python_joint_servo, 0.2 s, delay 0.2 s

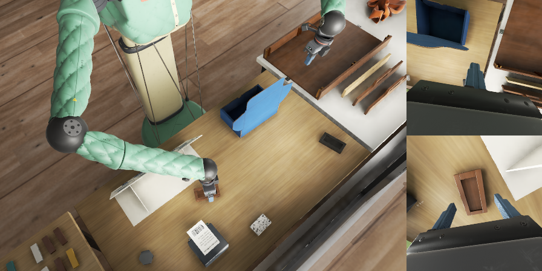R joints 81 36 -123 92 79 -53 -6, 747 -207 42, 0 0 -100, -93 38 0, 88. L joints 95 73 -111 116 96 -75 42, 620 420 313, -14 -14 -98, -4 99 -14, 0. Torso joints 901. Base. Camera 1163 -440 1333, -43 25 -87, 57 82 -5
right.servo_j([1.420, 0.633, -2.140, 1.606, 1.380, -0.917, -0.109])
right.gripper.move(0.088)
left.servo_j([1.659, 1.276, -1.931, 2.023, 1.670, -1.312, 0.737])
left.gripper.move(0.000)
torso.move(0.901)
base.move(0.000, 0.000, 0.000)

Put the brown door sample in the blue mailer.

right.servo_j([1.379, 0.624, -2.138, 1.567, 1.365, -0.895, -0.103])
